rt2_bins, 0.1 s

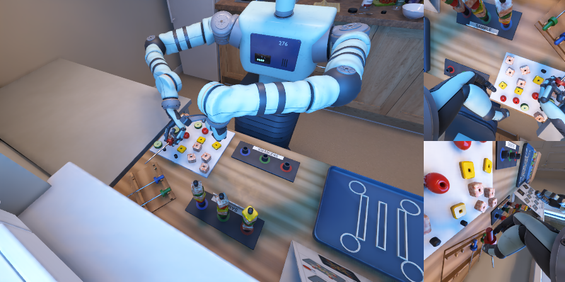R 570 -195 106, 74 -17 -65, 7 98 -18, 11, tips 13 23 104, 13 57 105, 5 37 54. L 511 -57 183, -42 -73 -53, -4 -57 82, 28, tips 13 -11 105, 13 -68 105, 5 -37 63. Base. Camera 857 199 634, -52 -38 -77, -51 86 -8

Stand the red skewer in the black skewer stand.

0 111 136 134 125 122 149 255 128 128 128 128 128 128 128 129 127 126 117 125 119 129 121 165 128 128 128 128 128 128 128 128 128 128 128 128
